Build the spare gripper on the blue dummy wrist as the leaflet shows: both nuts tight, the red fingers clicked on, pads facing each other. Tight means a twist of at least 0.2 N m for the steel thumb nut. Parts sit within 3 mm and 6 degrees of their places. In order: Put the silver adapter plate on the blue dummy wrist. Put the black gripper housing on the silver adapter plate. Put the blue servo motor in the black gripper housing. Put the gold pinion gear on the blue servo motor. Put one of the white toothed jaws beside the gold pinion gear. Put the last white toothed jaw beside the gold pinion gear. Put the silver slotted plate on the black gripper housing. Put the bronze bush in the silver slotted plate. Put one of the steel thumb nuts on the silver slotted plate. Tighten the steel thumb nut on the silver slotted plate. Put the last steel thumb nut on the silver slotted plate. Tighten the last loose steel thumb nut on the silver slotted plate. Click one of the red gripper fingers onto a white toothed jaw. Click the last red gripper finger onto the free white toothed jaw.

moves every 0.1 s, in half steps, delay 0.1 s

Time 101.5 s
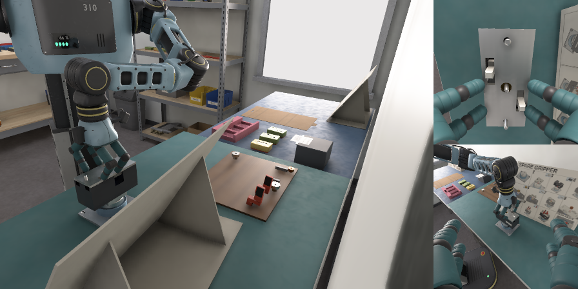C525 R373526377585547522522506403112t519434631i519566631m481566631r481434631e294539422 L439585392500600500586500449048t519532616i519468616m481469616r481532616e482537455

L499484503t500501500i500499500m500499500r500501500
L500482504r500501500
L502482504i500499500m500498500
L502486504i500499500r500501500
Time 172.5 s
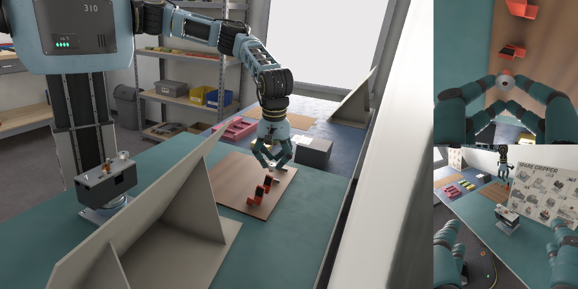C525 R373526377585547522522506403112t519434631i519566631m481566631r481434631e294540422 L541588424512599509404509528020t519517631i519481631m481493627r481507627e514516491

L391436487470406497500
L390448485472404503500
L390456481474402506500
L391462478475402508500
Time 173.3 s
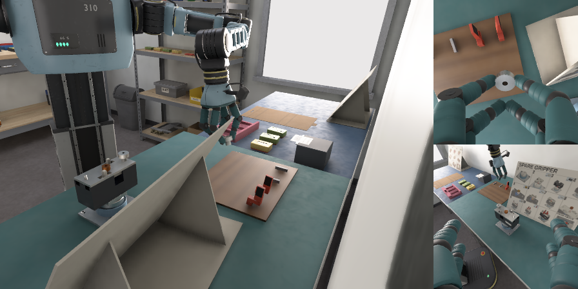C525 R373526377585547522522506403112t519434631i519566631m481566631r481434631e294540422 L504570417513599491436501423020t519517631i519481631m481493627r481507627e516513497

L398482466482404518500e487504442
L399484463483402520500
L399488463485402519500
L400490460486404521500
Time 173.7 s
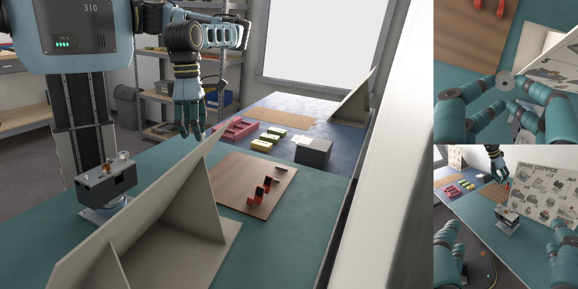C525 R373526377585547522522506403112t519434631i519566631m481566631r481434631e294540422 L487566411510599486489488401020t519517631i519481631m481493627r481507627e514514488

L403492457486404521500
L404496454488404521500
L405498451488402521500
L405500449488404521500
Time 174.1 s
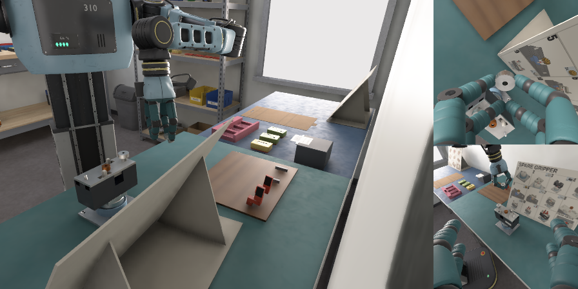C525 R373526377585547522522506403112t519434631i519566631m481566631r481434631e294540422 L469565403507598484546482413020t519517631i519481631m481493627r481507627e508518475

L406502446491404522500
L407504443491404522500
L409508442493402521500
L411514441492404520500
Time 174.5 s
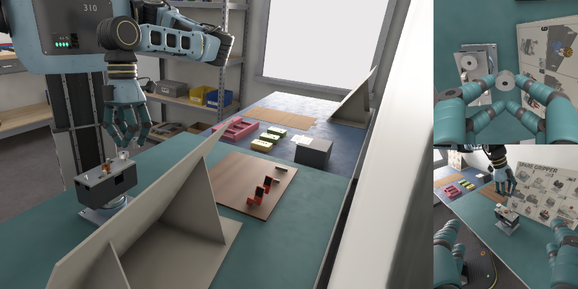C525 R373526377585547522522506403112t519434631i519566631m481566631r481434631e294540422 L451566392505598482591489461020t519517631i519481631m481493627r481507627e495523459

L419520444495412516500
L430524450495422513500
L447528461496442511500
L465530475497460508500
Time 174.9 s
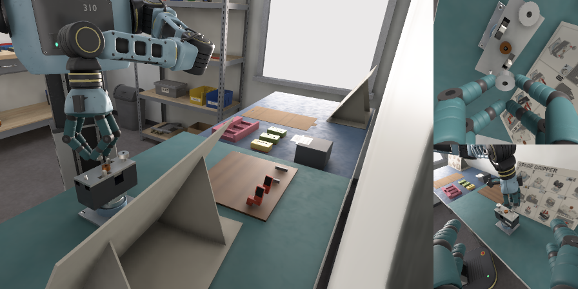C525 R373526377585547522522506403112t519434631i519566631m481566631r481434631e294540422 L438569383505598482600496507020t519517631i519481631m481493627r481507627e485525451

L483522488497478504500
hold
hold
L501500502
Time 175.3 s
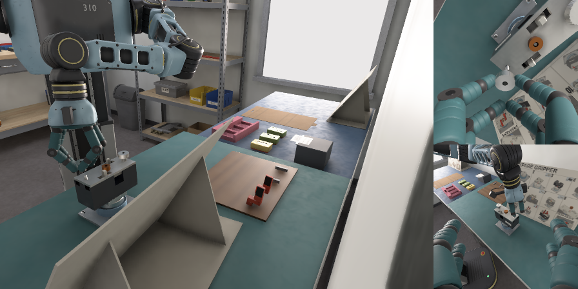C525 R373526377585547522522506403112t519434631i519566631m481566631r481434631e294540422 L434573379505598483597500525020t519517631i519481631m481493627r481507627e479527448

hold
hold
L503504505497500504500
L506508508496500504500
L506512508
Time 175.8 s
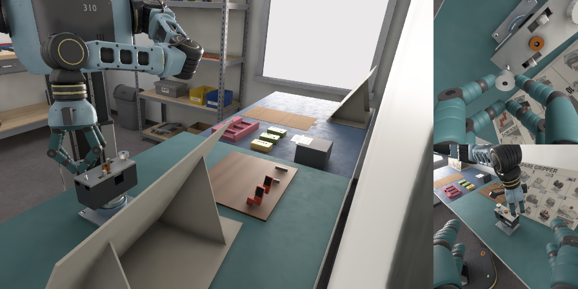C525 R373526377585547522522506403112t519434631i519566631m481566631r481434631e294540422 L434573379505598482597500525020t519517631i519481631m481493627r481507627e479528449

L505512506
L502512504
L501510502
L499510503
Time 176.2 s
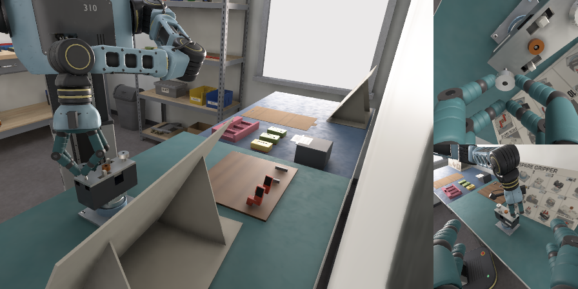C525 R373526377585547522522506403112t519434631i519566631m481566631r481434631e294540422 L434576380503598480597502525020t519517631i519481631m481493627r481507627e481529450

L500510504
L502508504
hold
Lt500493498i500514495
